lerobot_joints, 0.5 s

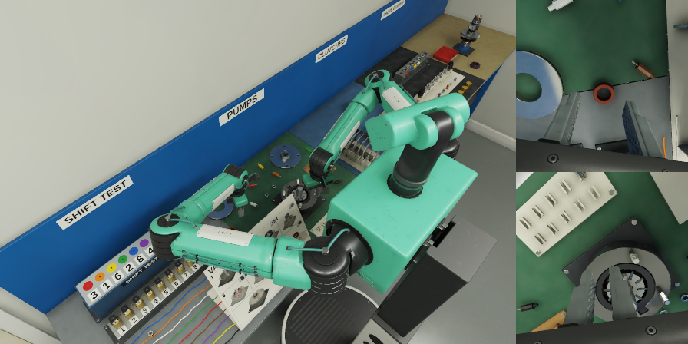R joints 83 38 -115 129 -114 72 -58, 375 -132 155, 0 0 -100, 43 90 0, 16. L joints 83 33 -109 101 -101 69 -38, 546 133 140, 0 0 -100, -94 34 0, 45. Torso joints 837. Base. Camera -68 572 1273, 47 -42 -77, -69 -73 -2
{"right_j1.pos": 82.9, "right_j2.pos": 37.6, "right_j3.pos": -114.8, "right_j4.pos": 129.4, "right_j5.pos": -113.9, "right_j6.pos": 72.0, "right_j7.pos": -57.7, "right_grip.pos": 15, "left_j1.pos": 82.9, "left_j2.pos": 33.1, "left_j3.pos": -109.1, "left_j4.pos": 101.3, "left_j5.pos": -101.4, "left_j6.pos": 68.8, "left_j7.pos": -38.5, "left_grip.pos": 41, "t1.pos": 836.6, "forward.pos": 0.0, "left.pos": 0.0, "turn_left.pos": 0.0}

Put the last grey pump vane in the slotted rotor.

{"right_j1.pos": 72.9, "right_j2.pos": 27.7, "right_j3.pos": -124.8, "right_j4.pos": 130.3, "right_j5.pos": -131.6, "right_j6.pos": 70.8, "right_j7.pos": -62.4, "right_grip.pos": 15, "left_j1.pos": 82.8, "left_j2.pos": 33.0, "left_j3.pos": -109.2, "left_j4.pos": 101.2, "left_j5.pos": -101.5, "left_j6.pos": 68.7, "left_j7.pos": -38.5, "left_grip.pos": 41, "t1.pos": 837.9, "forward.pos": 0.1, "left.pos": -0.2, "turn_left.pos": 0.0}
